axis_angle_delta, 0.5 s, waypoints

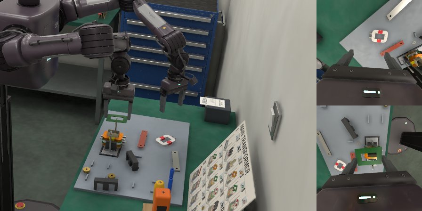R 394 -7 159, 2 -3 -100, -100 -7 -2, 75. L 586 159 148, 0 0 -100, -64 -77 0, 95. Base. Camera 618 -1462 975, -5 89 -46, 99 11 12

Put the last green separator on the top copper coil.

right position: -1.2 2.1 -5.2; rotation: 0.30 0.28 -0.91 3.7; gripper: 6.8
left position: 0.1 0.0 -0.1; rotation: 0.97 0.22 0.04 0.1
base: 0.0 0.0 0.0
